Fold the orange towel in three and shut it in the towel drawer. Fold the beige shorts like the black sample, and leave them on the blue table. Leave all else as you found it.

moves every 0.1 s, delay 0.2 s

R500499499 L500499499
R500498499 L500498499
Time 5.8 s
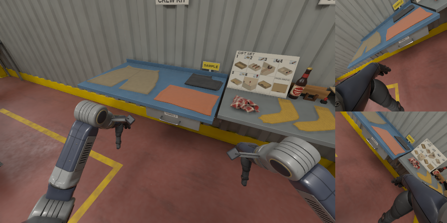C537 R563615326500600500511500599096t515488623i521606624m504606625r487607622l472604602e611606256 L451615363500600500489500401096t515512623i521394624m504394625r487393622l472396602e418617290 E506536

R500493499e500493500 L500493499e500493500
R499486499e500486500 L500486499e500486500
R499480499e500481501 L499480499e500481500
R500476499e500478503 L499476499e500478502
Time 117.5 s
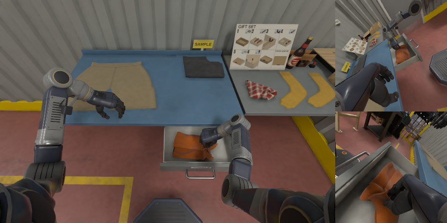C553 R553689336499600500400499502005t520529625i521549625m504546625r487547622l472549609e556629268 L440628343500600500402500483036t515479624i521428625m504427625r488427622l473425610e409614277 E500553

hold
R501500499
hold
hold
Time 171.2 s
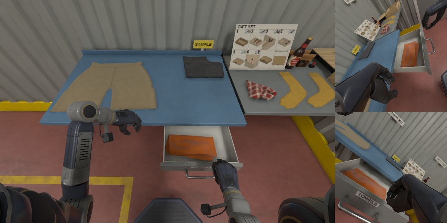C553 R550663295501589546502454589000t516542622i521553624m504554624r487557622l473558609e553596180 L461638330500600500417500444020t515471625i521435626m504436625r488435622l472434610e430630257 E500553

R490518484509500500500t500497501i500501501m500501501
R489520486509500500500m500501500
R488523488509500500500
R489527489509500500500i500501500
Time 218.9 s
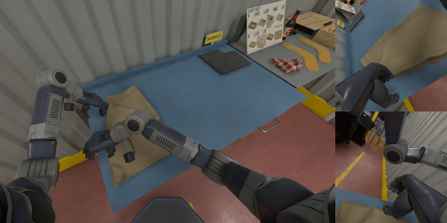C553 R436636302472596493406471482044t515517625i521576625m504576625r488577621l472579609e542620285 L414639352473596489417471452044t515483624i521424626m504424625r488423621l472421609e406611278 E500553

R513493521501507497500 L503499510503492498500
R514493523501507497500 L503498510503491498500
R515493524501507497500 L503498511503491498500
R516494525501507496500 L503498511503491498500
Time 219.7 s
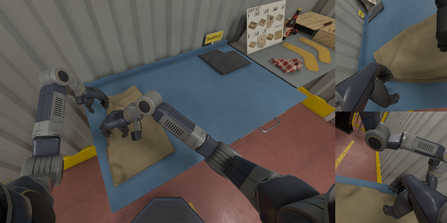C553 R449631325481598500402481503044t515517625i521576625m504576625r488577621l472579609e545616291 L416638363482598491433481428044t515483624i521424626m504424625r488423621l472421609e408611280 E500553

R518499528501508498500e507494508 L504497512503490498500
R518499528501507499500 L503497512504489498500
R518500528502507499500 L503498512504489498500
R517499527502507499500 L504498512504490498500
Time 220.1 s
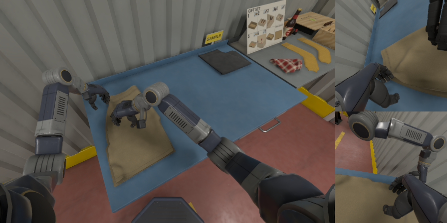C553 R455631336485599502402484513044t515517625i521576625m504576625r488577621l472579609e547614294 L417637368486599493443486419044t515483624i521424626m504424625r488423621l472421609e410611281 E500553

R517499528502507498500 L504498512503490498500
R517499527501507498500 L503498511503490498500
R517500526501507499500 L503498511504491498500
R516499525502507499500 L503498510504491498500
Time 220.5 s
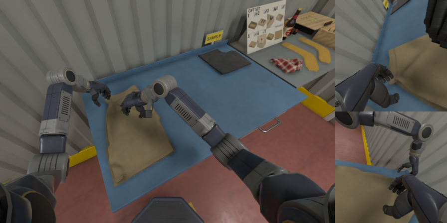C553 R462631349487599506404486523044t515517625i521576625m504576625r488577621l472579609e550612296 L418637374490599496457492410044t515483624i521424626m504424625r488423621l472421609e411612283 E500553

R515499523502506499500 L503498510503491498500
R514499522501506499500 L503498509503492499500
R513499521501506499500 L503498508503493499500
R513499519501505499500 L503498508502493498500
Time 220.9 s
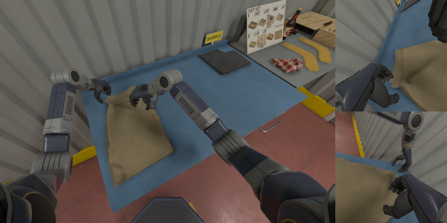C553 R469631360490599509406487532044t515517625i521576625m504576625r488577621l472579609e551610298 L419636379494600499470498405044t515483624i521424626m504424625r488423621l472421609e413613284 E500553

R512499517501504499500 L502498507502494499500
R511499516501504500500 L503498506502495499500
R509499513501504500500 L503498505502495499500
R508499510501503499500 L502498504502495499500
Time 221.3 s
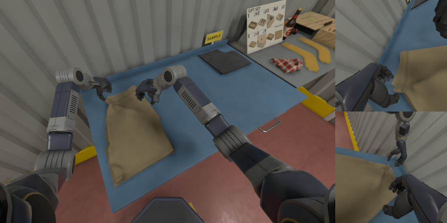C553 R475631369492599510409489539044t515517625i521576625m504576625r488577621l472579609e551607300 L420636383496600502480501402044t515483624i521424626m504424625r488423621l472421609e415613285 E500553

R507499509501502499500 L502499503501496500500
R506499507501502500500 L501499502501498500500
R503499503 L501498501
hold
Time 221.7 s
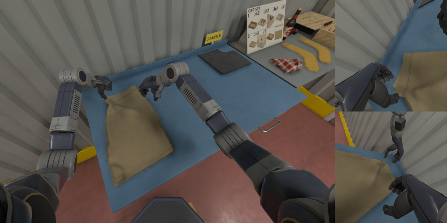C553 R478631375493599512411489544044t515517625i521576625m504576625r488577621l472579609e551605302 L421636386497600504487504401044t515483624i521424626m504424625r488423621l472421609e416613285 E500553

L501499499
hold
R501500499
R502500499 L502499499 B500500501
R503499498500501500500 L504499500 B501499503
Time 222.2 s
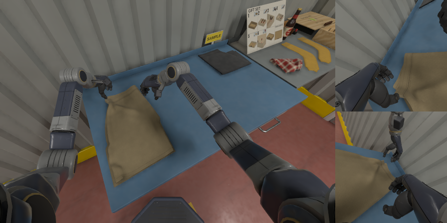C553 R479630376493599512411488544044t515517625i521576625m504576625r488577621l472579609e552605302 L421635386498600505488504401044t515483624i521424626m504424625r488423621l472421609e416613285 E500553

R505499498 L505499500 B501498505
R506500498500501500500 L506499501500501500500 B502498506
R508499498500502500500 L508499502500502500500 B502498508
R509499498500502500500 L509499502500502500500 B502497510
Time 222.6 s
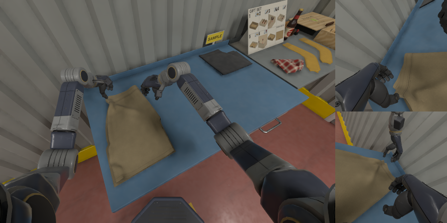C553 R480631376494599512412489545044t515517625i521576625m504576625r488577621l472579609e552606301 L422636387498600505487504401044t515483624i521424626m504424625r488423621l472421609e417612286 E500553

R510499498500502500500 L511499502500502500500 B503496512
R511499497500503500500 L513498502500503500500 B504496514
R512500497500503500500 L514499503500503500500 B504496515
R513500497500503500500 L514500504500503500500 B504495516
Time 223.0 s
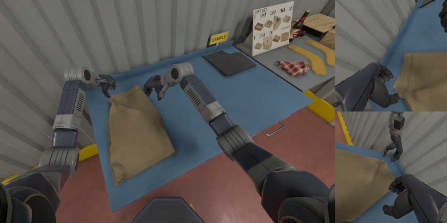C553 R484630375494599513413489548044t515517625i521576625m504576625r488577621l472579609e554608300 L426635388498600505484504401044t515483624i521424626m504424625r488423621l472421609e417612288 E500553

R514499496500504500500e510503496 L516499503500504500500 B504494518
R515499495500504500500 L517498503501504500500 B504494520
R515499495500504500500 L518498503501504500500 B505494520
R516499495500504500500 L518499503500504500500 B506494521
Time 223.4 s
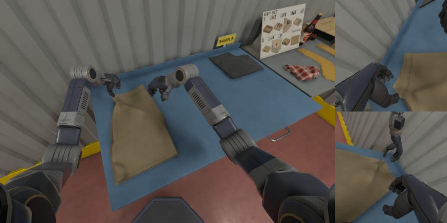C553 R488631374495599513416489552044t515517625i521576625m504576625r488577621l472579609e558610298 L432636389498600504479504402044t515483624i521424626m504424625r488423621l472421609e419611289 E500553

R517500495500504500500 L519500503500504500500 B506493522
R517500495500504500500 L520500503500505500500 B505493523
R517499493500505500500 L521499502500505500500 B505493523
R517498492500505500500 L521498502500505500500e503495507 B506493524
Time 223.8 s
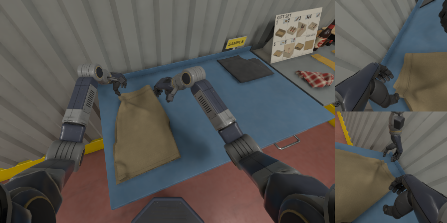C553 R495631373495599513419489557044t515517625i521576625m504576625r488577621l472579609e561613294 L439636391498600505473504404044t515483624i521424626m504424625r488423621l472421609e421610291 E500553

R517499493500504500500 L520499502500504500500e503495507 B506493524
R517500494500504500500 L521499502500504500500e505496506 B506493524
R517500493500505500500 L521500501500505500500 B506493524
R517499492500505499500 L520499501501505500500 B506493524
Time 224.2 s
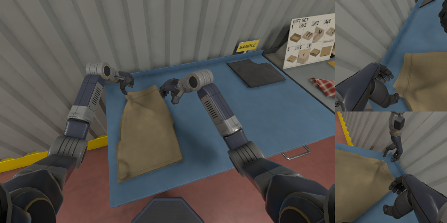C553 R502630370496599514423488563044t515517625i521576625m504576625r488577621l472579609e564616290 L448635393499600505466504406044t515483624i521424626m504424625r488423621l472421609e422608294 E500553

R516499492500505499500 L520499500501505500500 B506493523
R515500491500504500500 L520499499500504500500 B506493522
R515500492500504500500 L520499500500504500500 B505493522
R515499492500504500500 L518499500500504500500 B505494521
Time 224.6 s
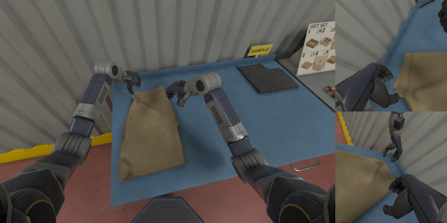C553 R509631367498599514428488569044t515517625i521576625m504576625r488577621l472579609e566619285 L457636394499600505459504409044t515483624i521424626m504424625r488423621l472421609e425608296 E500553

R513499492500504500500 L517499499500504500500 B505494520
R512500492499504500500 L516499498500504500500 B505494519
R511500493499503500500 L516499498500504500500 B504495518
R511499493500503500500 L515499498500503500500 B504495517
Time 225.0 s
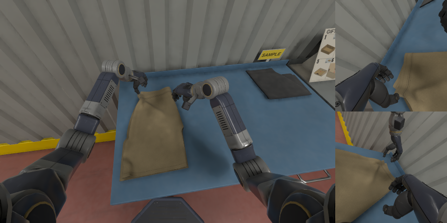C553 R516631364498599514433488573044t515517625i521576625m504576625r488577621l472579609e567622280 L465635394499600505454504411044t515483624i521424626m504424625r488423621l472421609e428607298 E500553

R510499493500503500500 L513499498500503500500 B504495515
R508499493500503500500 L511499498500503500500 B503496514
R508500494 L510499499 B503497512
R506499495500502499500 L508499498501502499500 B503497510
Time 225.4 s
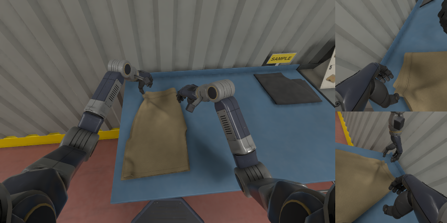C553 R521631361498599514436488576044t515517625i521576625m504576625r488577621l472579609e567624276 L472635393499600505449504414044t515483624i521424626m504424625r488423621l472421609e430606300 E500553

R504499496 L507499498 B502497508
R503500497500501500500 L505500499500501500500 B501498506
R503499497 L504499498 B501499505
R502499498 L502499498
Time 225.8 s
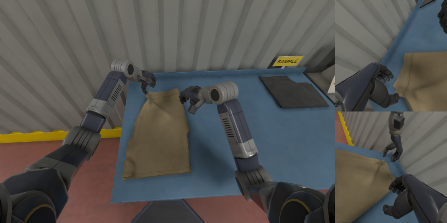C553 R523631359500599514439489578044t515517625i521576625m504576625r488577621l472579609e567625274 L475636393500600505447505415044t515483624i521424626m504424625r488423621l472421609e432606300 E500553

hold
hold
hold
R499499503
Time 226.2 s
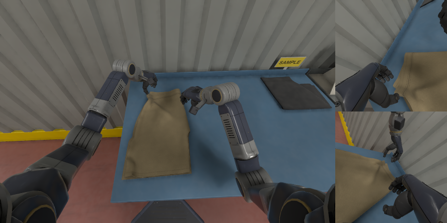C553 R524631359499599514439489578044t515517625i521576625m504576625r488577621l472579609e567625273 L477636393500600505447504416044t515483624i521424626m504424625r488423621l472421609e432606300 E500553

R498499508 L501499498
R496500513499500500500 L501500498
R495500515
R495500518499500500500 L500500498
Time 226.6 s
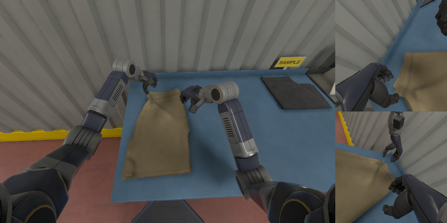C553 R524631361499599514439489578044t515517625i521576625m504576625r488577621l472579609e567624275 L477635393500600505447504416044t515483624i521424626m504424625r488423621l472421609e432606301 E500553

R494500520 L501501497499500500500
R493500522499501500500 L501502497
R493501523498501500500 L501502498
R493502523 L501502498
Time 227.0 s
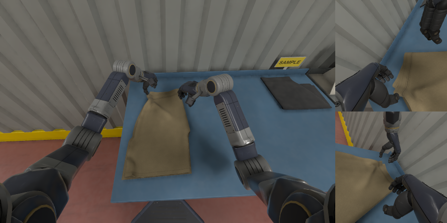C553 R521631369499599512439491579044t515517625i521576625m504576625r488577621l472579609e567620283 L477636392500600505447504416044t515483624i521424626m504424625r488423621l472421609e432606300 E500553

R493503523499500500500 L501503497499501500500
R493503523499500500500 L502504497
R494504523499500500500 L502505498
R494505521498500500500 L501506498499500500500
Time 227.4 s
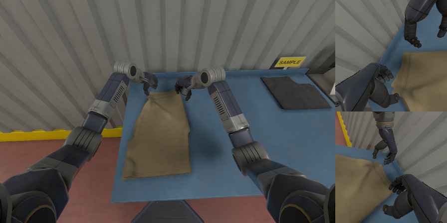C553 R518632379500600508439493579044t515517625i521576625m504576625r488577621l472579609e566614291 L477637392500600504446503416044t515483624i521424626m504424625r488423621l472421609e432606300 E500553

R494505519498501500500 L501506497
R494508518499501500500 L501505498
R494511517499500500500 L501506498
R495514514499500500500 L501507498
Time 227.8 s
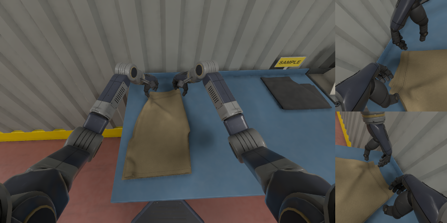C553 R516635389500600505440496580044t515517625i521576625m504576625r488577621l472579609e562607299 L478640391500600502446502416044t515483624i521424626m504424625r488423621l472421609e433607299 E500553

R496517512499500500500 L501507498
R497517507 L501508499
R498514504500500500500 L501509499
R499513501 L501509498
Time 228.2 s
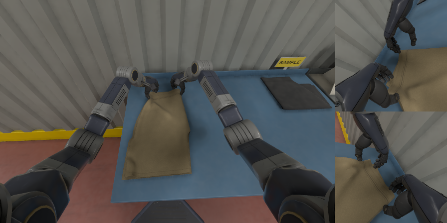C553 R513641396500600502440498580044t515517625i521576625m504576625r488577621l472579609e558602304 L478643391500600502446502416044t515483624i521424626m504424625r488423621l472421609e433608298 E500553

R499512499 L501509498
R500511498500500500500 L501509498
R500509499 L501508499
R500507499 L500507499
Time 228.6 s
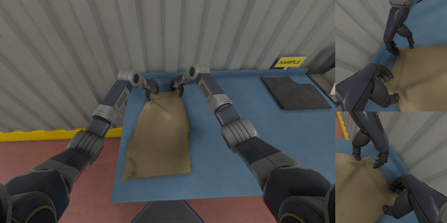C553 R513648398500600502440499580044t515517625i521576625m504576625r488577621l472579609e556602304 L479648391500600502446502416044t515483624i521424626m504424625r488423621l472421609e434609298 E500553

R500506499 L500506499
R500505499 L501505499
R500504498 L501505499499500500500
R500504498
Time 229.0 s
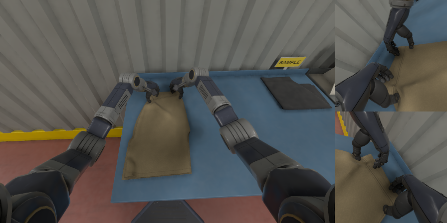C553 R513651398500600502440498580044t515517625i521576625m504576625r488577621l472579609e555602304 L479651391500600502446502416044t515483624i521424625m504424625r488423621l472421609e435610297 E500553

hold
Rt501500499
hold
Rt501505500i500496500m500496500r500496500l500495500 Lt500495500i500504500m500504500r500504500l500503500
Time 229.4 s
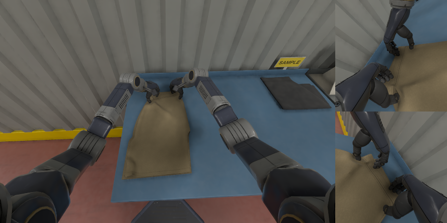C553 R512652398500600502440498580044t514517624i521576625m504576625r488577621l472579609e555602305 L479652392500600502446502416044t515483624i521424625m504424625r488423621l472421609e435610298 E500553

Ri500495500m500495500r500495500l500494500 Li500505500m500505500r500505500l500504500
Rl500494500 Lt500495500m500505500
Rt501505500i500495500m500495500r500495500l500494500 Lt501495500i500505500m500505500r500505500l500504500
Ri500495500m500495500r500495500l500495500 Li500505500m500505500r500505500l500504500
Rt500505500i500495500m500495500l500495500 Lt501495500i500506500m500505500l500504500
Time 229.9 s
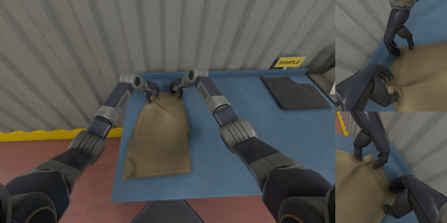C553 R512652398500600502440498580039t514519624i521573625m504572625r488572621l472572609e555602305 L479652392500600502446502416037t514480624i521427626m504428625r488428621l472425609e435609298 E500553

Rt500505500i500494500m500495500r500495500l500495500 Lt500495500i500506500m500506500r500504500l500505500
Rt500506500i500494500m500495500r500495500l500495500 Lt500495500i500507500m500506500r500504500l500505500
Rt501507500i500493500m500495500l500495500 L499504498t500494500i500508500m500506500r500504500l500505500
Rt501507500i499492500m500495500r500495500l500495500 Lt500494500i500509499m500507499r500504500l500506500
